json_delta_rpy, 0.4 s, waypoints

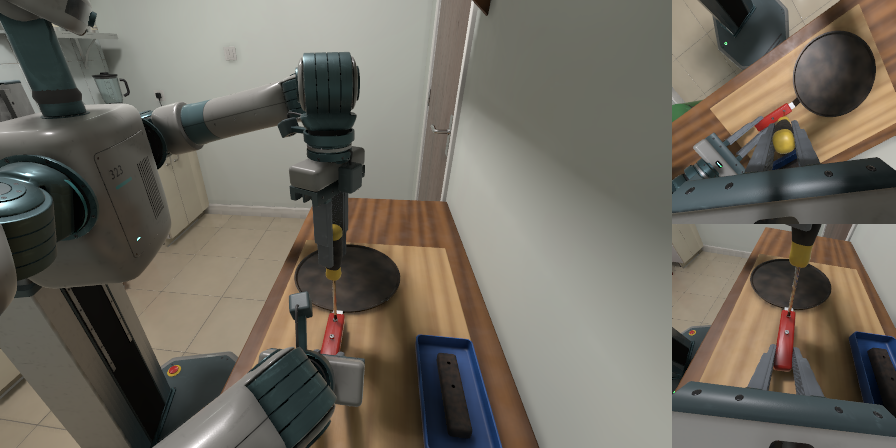R 473 -276 50, 19 68 -71, 96 -27 0, 30. L 494 -194 208, 0 0 -100, 64 77 0, 29. Base. Camera 455 -623 505, 9 87 -49, 99 -12 -2

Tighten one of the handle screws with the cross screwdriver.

{"right": {"position": {"x": 0.3, "y": -0.1, "z": -0.2}, "grip": 0.15}, "left": {"position": {"x": -0.1, "y": -0.9, "z": 5.4}, "rotation": {"roll": -0.3, "pitch": 0.0, "yaw": 29.0}, "grip": 0.00}, "base": {"forward": -0.1, "left": -0.1, "turn_left": 0.0}}
